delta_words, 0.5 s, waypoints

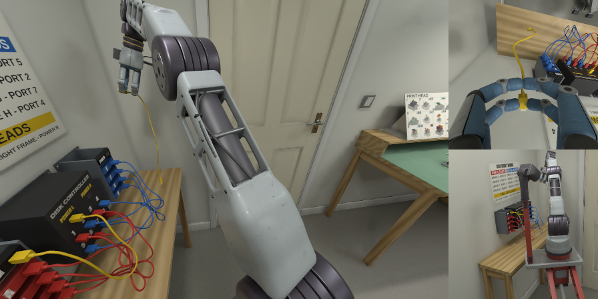R -350 125 607, -32 94 -13, 35 -1 -94, 0, tips 19 -7 130, 18 6 132, -18 12 130, -18 -14 131. Base. Camera 1414, 0 51 86, 100 0 0

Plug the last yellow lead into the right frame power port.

R right 0t500517487i500473477m500474482r500528480 B500500500
